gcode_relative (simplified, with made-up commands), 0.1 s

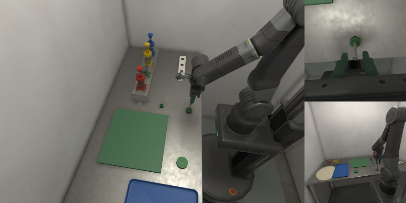R 335 -45 119, 0 0 -100, 2 -100 0, 30. Base. Camera 433 556 824, 12 -61 -78, -99 -17 -2

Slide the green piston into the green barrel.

G91 G1 X0.0 Y-0.1 Z-5.6
